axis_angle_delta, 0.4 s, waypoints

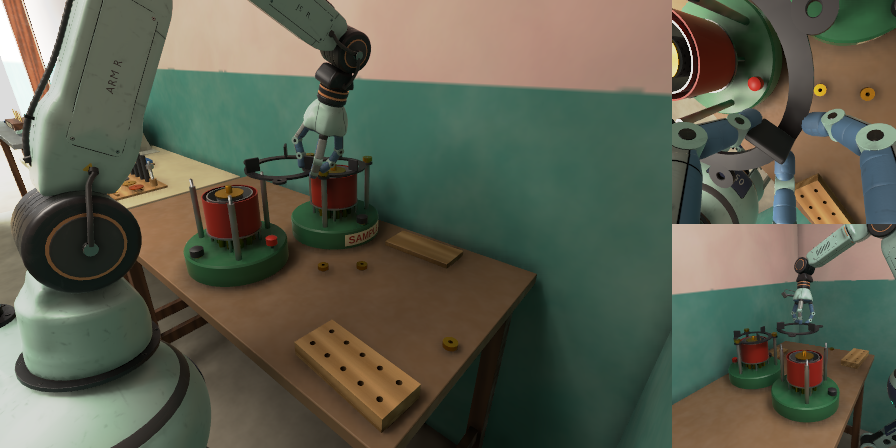R 435 -57 267, 0 32 -95, 1 -95 -32, 35, tips 0 -29 147, 21 13 145, -20 12 146. Base. Camera -246 -485 506, 79 44 -43, 48 -88 -2

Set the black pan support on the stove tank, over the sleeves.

position: -2.8 11.7 -0.1; rotation: 0.15 0.02 0.99 10.9; gripper: 2.0; thumb: 0.0 1.8 -0.7; index: -0.4 -1.1 -0.3; middle: 0.7 -1.3 -0.5
base: 0.0 0.0 0.0
